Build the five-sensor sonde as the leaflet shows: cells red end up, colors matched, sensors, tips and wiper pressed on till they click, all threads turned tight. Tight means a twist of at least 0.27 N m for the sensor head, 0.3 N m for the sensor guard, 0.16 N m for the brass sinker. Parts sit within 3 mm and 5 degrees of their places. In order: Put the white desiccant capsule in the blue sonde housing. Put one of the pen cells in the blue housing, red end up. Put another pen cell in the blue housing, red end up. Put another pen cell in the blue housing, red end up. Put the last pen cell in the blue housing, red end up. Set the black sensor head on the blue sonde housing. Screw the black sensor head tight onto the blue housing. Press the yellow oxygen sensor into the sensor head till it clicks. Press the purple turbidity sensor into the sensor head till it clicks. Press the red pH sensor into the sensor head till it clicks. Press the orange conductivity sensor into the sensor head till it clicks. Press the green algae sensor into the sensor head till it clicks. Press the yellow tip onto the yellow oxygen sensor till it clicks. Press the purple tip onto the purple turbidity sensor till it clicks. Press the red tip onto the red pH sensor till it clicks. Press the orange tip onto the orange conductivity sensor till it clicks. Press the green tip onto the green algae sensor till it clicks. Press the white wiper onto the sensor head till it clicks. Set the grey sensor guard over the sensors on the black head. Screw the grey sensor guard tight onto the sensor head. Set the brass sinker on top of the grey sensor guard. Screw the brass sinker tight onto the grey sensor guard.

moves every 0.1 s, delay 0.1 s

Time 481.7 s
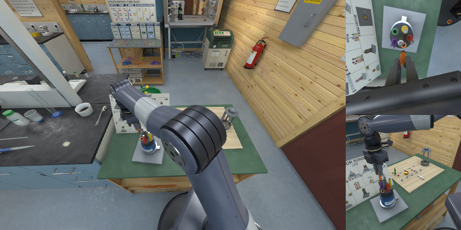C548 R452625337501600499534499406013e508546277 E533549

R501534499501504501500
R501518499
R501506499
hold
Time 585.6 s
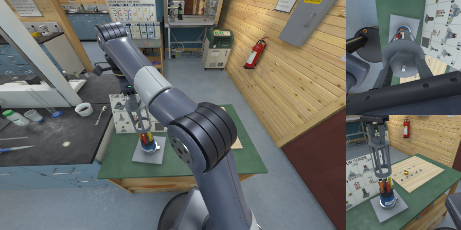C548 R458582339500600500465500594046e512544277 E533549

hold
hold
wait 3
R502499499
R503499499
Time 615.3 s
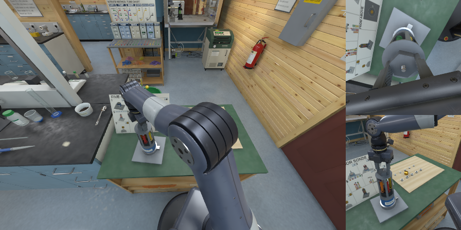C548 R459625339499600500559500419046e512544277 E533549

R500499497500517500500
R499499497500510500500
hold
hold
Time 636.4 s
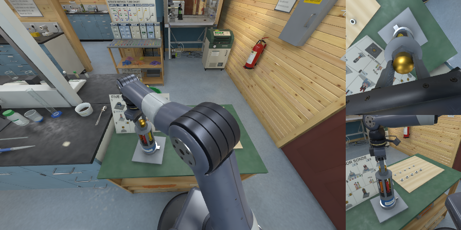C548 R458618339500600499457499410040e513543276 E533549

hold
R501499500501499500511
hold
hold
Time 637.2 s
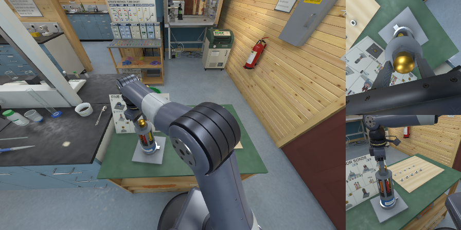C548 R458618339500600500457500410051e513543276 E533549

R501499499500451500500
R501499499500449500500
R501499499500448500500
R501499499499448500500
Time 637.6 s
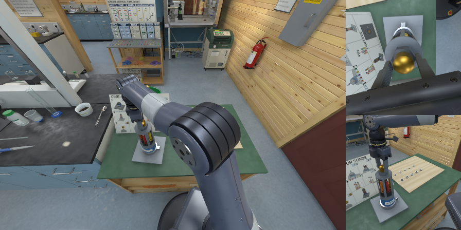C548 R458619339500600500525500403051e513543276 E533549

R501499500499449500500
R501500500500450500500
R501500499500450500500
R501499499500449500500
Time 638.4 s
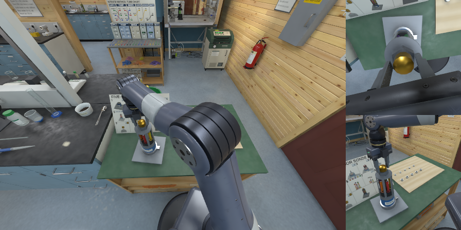C548 R458619339500600500597500524051e513543276 E533549

R501500500500450500500
R501500499500450500500
R501499499500449500500
R500499499500448500500
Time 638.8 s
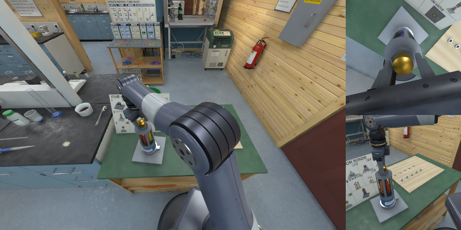C548 R458619339500600500552500586051e513543276 E533549

R501499499500448500500
R501499499500449500500
R501499500500449500500
R501499500500449500500
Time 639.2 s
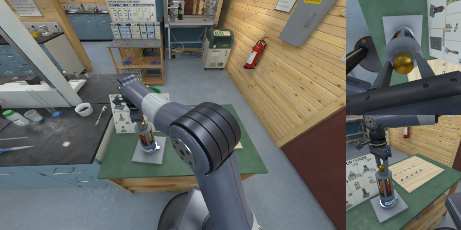C548 R458618339500600500475500597051e513543276 E533549

R501500499500448500500
R501500499500449500500
R501499499500449500500
R501499499500449500500
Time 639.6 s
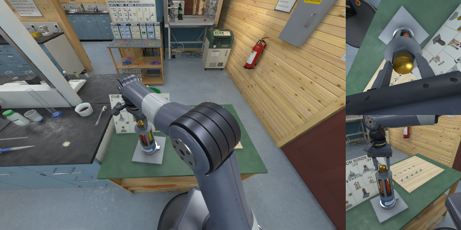C548 R458619339500600500414500551051e513543276 E533549

R501499499500448500500
R500499500500452500500
R500499500500471500500
R501500499500490500500
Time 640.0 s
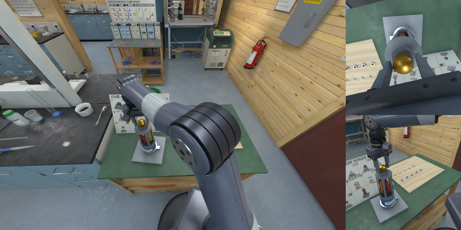C548 R458618339500600500402500478051e513543276 E533549

hold
hold
R501499499500500500460
R501499499500500500460
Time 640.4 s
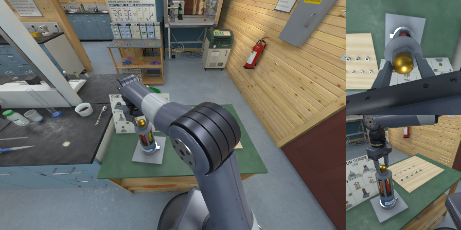C548 R458619339500600500405500470051e513543276 E533549

R501499500500500500460
R500499500500500500460
R500499500500504500500
R500499500500522500500
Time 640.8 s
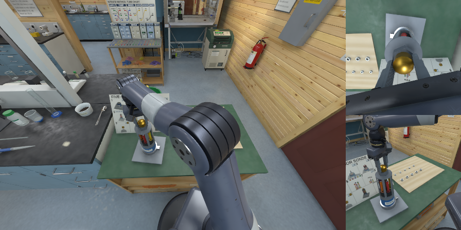C548 R458619339500600500405500469040e512543276 E533549

R500499500501541500500
R501499500501550500500
R501499500501551500500
R500499500501551500500
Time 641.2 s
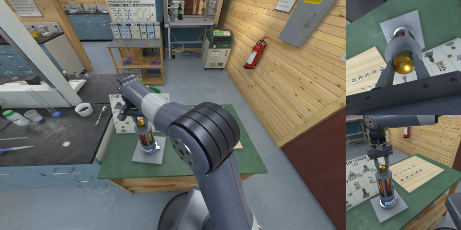C548 R458619339500600500402500521039e512543276 E533549

R500499500501552500500
R500499500501552500500
R500499500501552500500
R500499500501551500500
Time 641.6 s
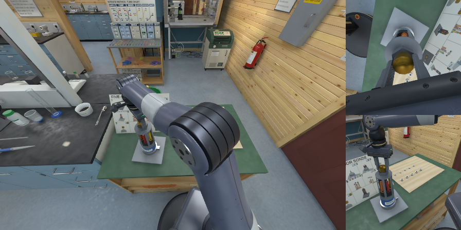C548 R458619339500600500446501584039e512543276 E533549

R500499500501551500500
R500499500501552500500
R500499500501552500500
R500499500501551500500
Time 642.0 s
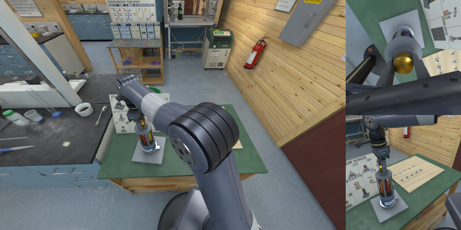C548 R458619339501600499521501598039e512544276 E533549

R501499500502551500500
R501499500502552500500
R501499500501552500500
R500499500501552499500
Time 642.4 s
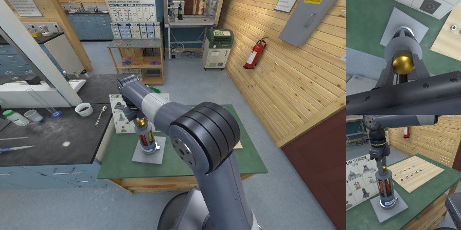C548 R458619339500600499583501555039e513543276 E533549

R500499500501551499500
R500500500501551499500
R501500500501551499500
R501500500501551499500
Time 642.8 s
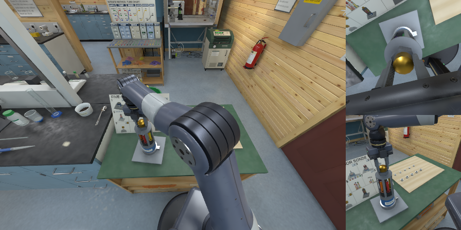C548 R458619339500600499598500480039e512543276 E533549

R500500500501551500500
R500500500501552500500
R500500500501551500500
R500500500501552500500
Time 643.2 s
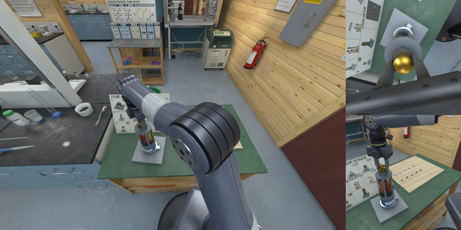C548 R458619339500600500556500417039e512543276 E533549

R500500500501551500500
R500500500501552500500
R500500500501547500500
R500500500501530500500
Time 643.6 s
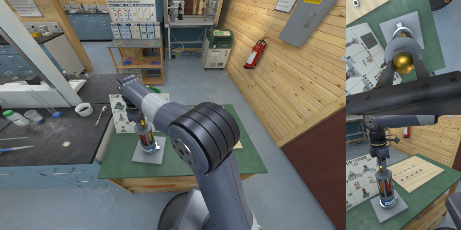C548 R458619339500600499480499402039e512543276 E533549

hold
hold
R500500500501500500500
hold
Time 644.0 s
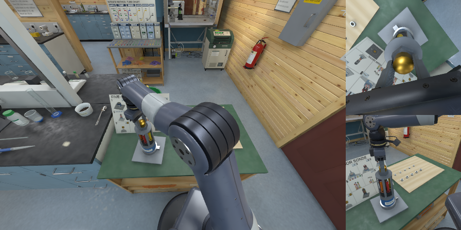C548 R458619339500600499455499411039e512543276 E533549

R501499499500500500500
hold
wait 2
R501499499500499500511
hold
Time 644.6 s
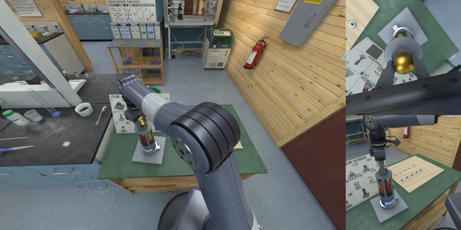C548 R458619338500600499455499411040e513543276 E533549

hold
hold
R501500500500499500500
R501500500501483500500
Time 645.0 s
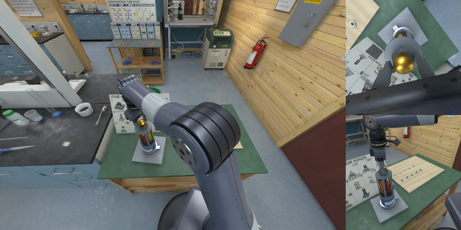C548 R458619338500600499455499410050e513543276 E533549

R500500500501462500500
R500499499500451500500
R501499499500449500500
R501499499500449500500
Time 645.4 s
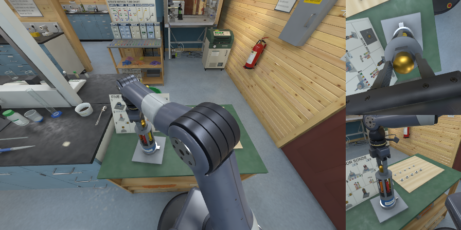C548 R458619339500600500511500401050e513543276 E533549

R501499499499449500500
R501500499499448500500
R501500500500448500500
R501499500500449500500
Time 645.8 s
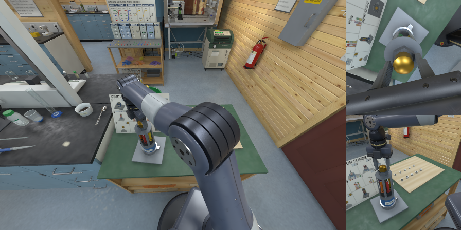C548 R458619339500600500578500438050e513543276 E533549

R501499499500449500500
R501499499500449500500
R501499499500448500500
R501499499499449500500
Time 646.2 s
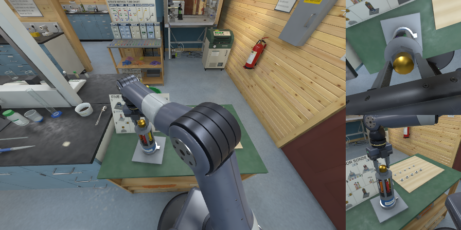C548 R458619339500600500599500510050e513543276 E533549

R501500499499448500500
R501500500500449500500
R501499500500449500500
R500499499500448500500
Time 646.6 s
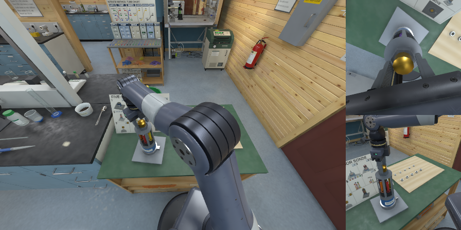C548 R458619339500600500563500578050e513543276 E533549

R500500499500449500500
R501499499500449500500
R501499499500449500500
R501499499500448500500
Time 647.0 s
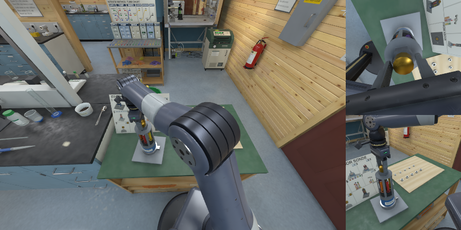C548 R458619339500600500490500599050e513543276 E533549

R501500500500448500500
R501499500500449500500
R501499499500449500500
R501499499500450500500
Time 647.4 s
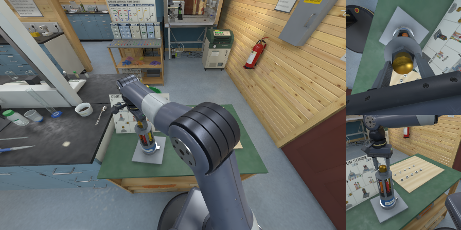C548 R458619339500600500422500563050e513543276 E533549

R501500499500448500500
R501500500500449500500
R501499499500450500500
R501499499500466500500
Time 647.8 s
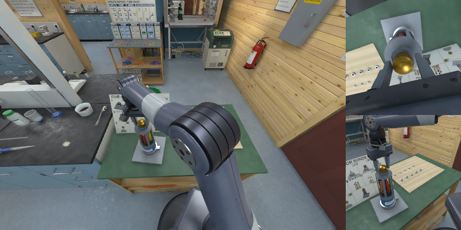C548 R458619339500600500401500490050e513543276 E533549

hold
R501499500500498500500
hold
R501499499500500500460
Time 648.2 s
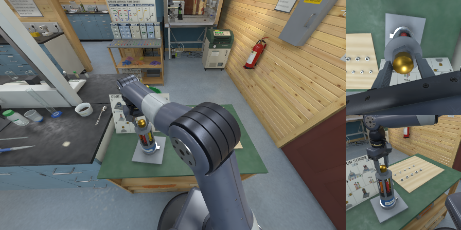C548 R458619339500600500405500469050e513543276 E533549

R501500499500500500460
R501500499500501500460
R500500499500501500490
R500500499500501500490
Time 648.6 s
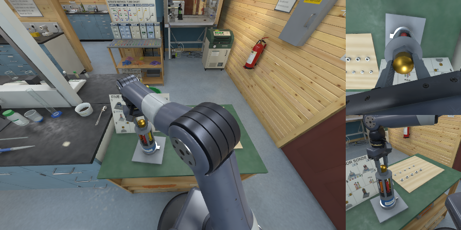C548 R458619339500600500405500470040e513543276 E533549

R501500499500517500490
R501500499500538500500
R501500499500548500500
R500500499501549500500
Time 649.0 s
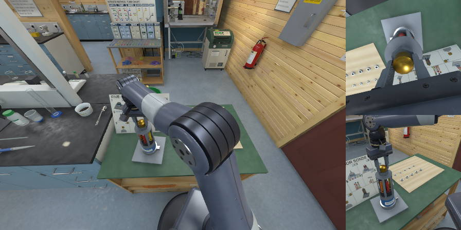C548 R458619339500600500400500507040e513543276 E533549

R500500499501551500500
R500500499501551500500
R500500499500550500500
R500500499500551500500
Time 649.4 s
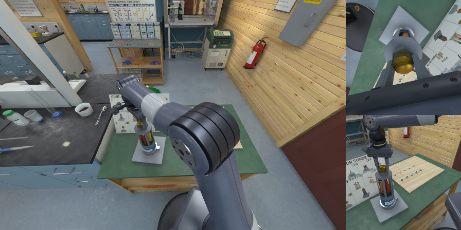C548 R458619339501600500434500575040e512543276 E533549

R500500500501550500500
R500500500501550500500
R500500500501551501500
R500500500501551501500
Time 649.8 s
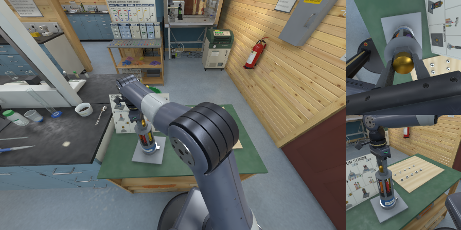C548 R458619339501600499504501600040e512544276 E533549

R500500500501550500500
R500500500501550500500
R500500500501551500500
R500500500501551500500
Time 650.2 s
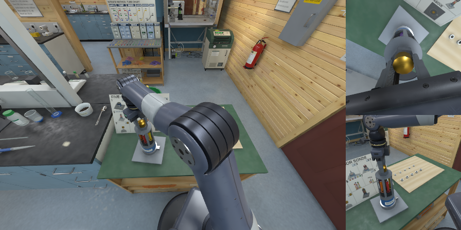C548 R458619339500600499573500569040e512544276 E533549

R500500500502550500500
R500500500502550500500
R500500500501550500500
R500500500501550500500
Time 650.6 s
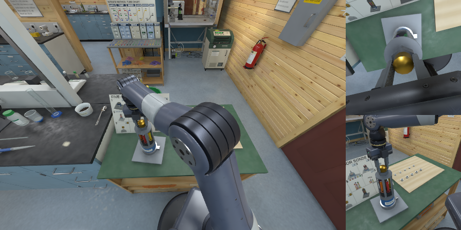C548 R458619339500600500600500499040e512543276 E533549

R501500500501550500500
R501500500500550500500
R501500500500548500500
R501500500501544500500
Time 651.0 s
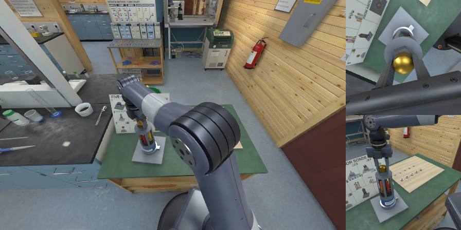C548 R458619339500600500572500431040e513543276 E533549

R500500500501539500500
R500500500500534500500
R501500500500529500500
R501500500501526500500
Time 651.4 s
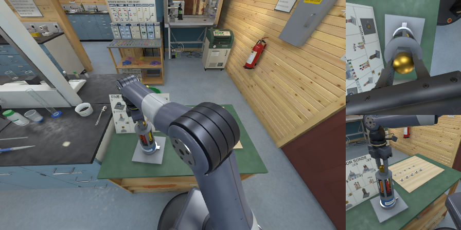C548 R458619339500600500523500403040e512543276 E533549

R501500500500522500500
R501500500500518500500
R501500500501512500500
hold
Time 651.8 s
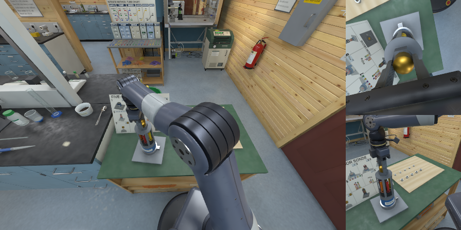C548 R458619339500600500494500400040e512543276 E533549

R501500500500502500500
hold
hold
R500500500500509500500
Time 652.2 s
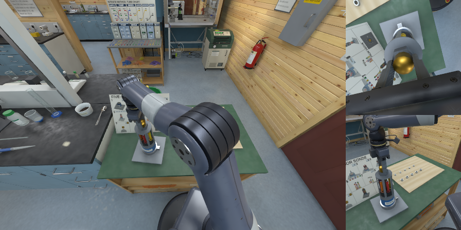C548 R458619339500600500491500400039e512543276 E533549

R500500500501519500500
R501500500501522500500
R501499500500519500500
R501499499500513500500
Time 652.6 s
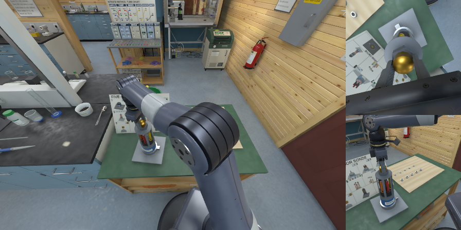C548 R458619339501600500468500405040e512543276 E533549

hold
hold
R501499499500503500511
hold
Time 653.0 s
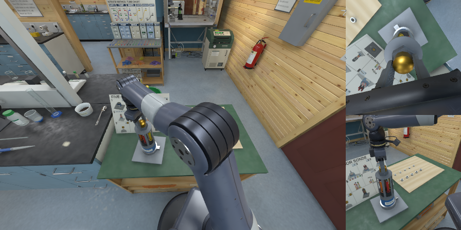C548 R458619339501600500461500408039e512543276 E533549

hold
hold
hold
hold
R501485500
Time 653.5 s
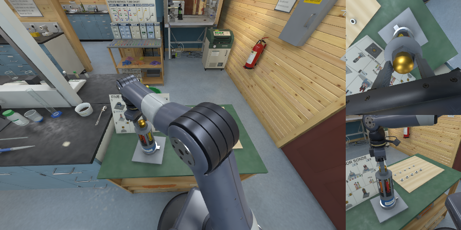C548 R458619339501600500459500409050e512543276 E533549

R502470498
R510466489
R518470479
R525481471
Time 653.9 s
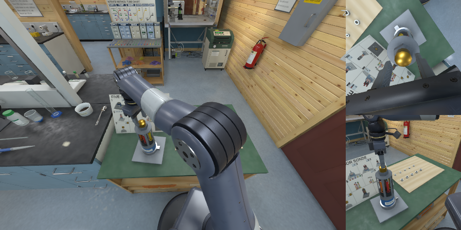C548 R460609337501600500459500409050e515541273 E533549

R527492468
R524498472
R519499478
R511500488500500500500
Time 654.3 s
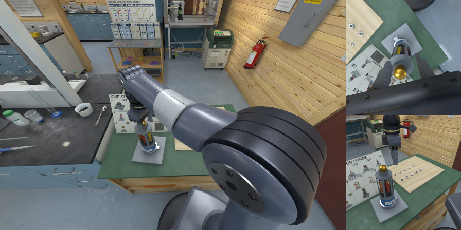C548 R470604325500600500459500409050e525532262 E533549

hold
hold
R501499499
hold
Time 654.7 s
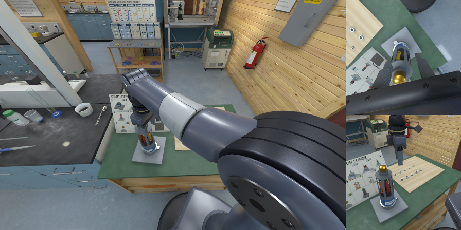C548 R473604322500600500459500409050e527531259 E533549

hold
hold
hold
hold
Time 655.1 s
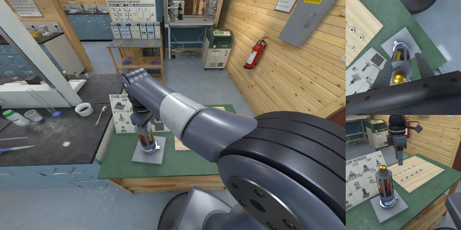C548 R473604322500600500459500409050e527531259 E533549

hold
hold
hold
hold
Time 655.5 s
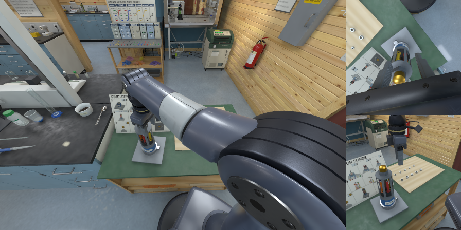C548 R473604322500600500459500409050e527531259 E533549

done
